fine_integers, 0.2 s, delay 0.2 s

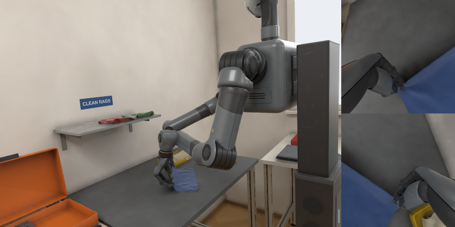R 599 36 39, -35 -30 -89, 67 59 -46, 0, tips 15 42 123, 24 52 125, 6 53 125, -13 47 121. L 452 199 36, -34 -31 -89, -66 -59 46, 0, tips 16 -40 124, 24 -52 125, 6 -51 125, -13 -48 121. Base. Camera -295 928 502, 69 -71 -13, -72 -69 -8
59904,3630,3935,-11824,-26198,6401,0,1486,4182,12306,2393,5212,12454,560,5307,12511,-1258,4727,12119,45236,19933,3641,24518,-11010,-2612,0,1614,-4032,12384,2392,-5230,12538,560,-5102,12530,-1261,-4768,12128,0,0,0

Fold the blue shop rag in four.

60051,3519,3898,-11855,-26214,6393,0,2088,7170,10805,2282,3508,11631,560,4391,11989,-1310,4704,12041,45242,19864,3691,24542,-11010,-2615,0,2105,-7228,10845,2281,-3300,11607,560,-4039,11974,-1314,-4796,12125,-1,0,1
